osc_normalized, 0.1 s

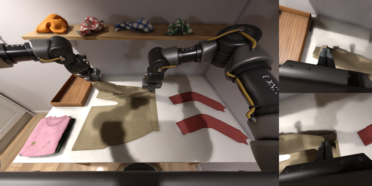R 577 -72 899, 42 1 -91, 1 -100 -1, 2. L 630 292 949, 54 0 -84, 0 -100 0, 4. Base. Head 0 48. Camera 129 0 1358, 67 0 -74, 0 -100 0

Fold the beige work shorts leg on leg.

[0.002, 0.001, -0.002, 0.000, 0.000, 0.000, 1.00, 0.001, -0.003, -0.001, 0.000, 0.000, 0.000, 1.00, 0.000, 0.000, 0.000, 0.000, 0.000]
